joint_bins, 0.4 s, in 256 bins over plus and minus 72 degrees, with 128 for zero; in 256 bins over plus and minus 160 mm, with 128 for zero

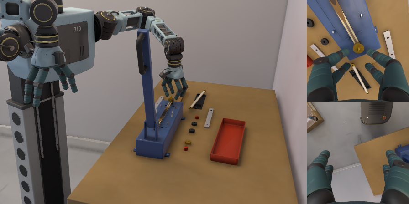R joints -3 120 23 132 -55 84 137, 329 -261 305, 0 0 -100, 0 100 0, 112, tips 19 -66 131, 19 66 131, -19 66 131, -19 -66 131. L joints 60 94 -74 128 -102 80 -153, 344 386 112, 1 9 -100, -99 14 0, 34, tips 19 25 131, 19 -25 131, -19 -25 131, -19 24 131. Torso joints 710. Base. Camera 1034 -813 640, -51 77 -38, 82 57 3

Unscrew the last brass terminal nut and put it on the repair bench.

128 128 128 128 128 128 128 255 128 128 128 128 128 128 128 128 128 128 128 128 127 128 127 127 127 126 127 76 128 128 128 128 128 128 128 128 128 128 128 128 128 128 128 128
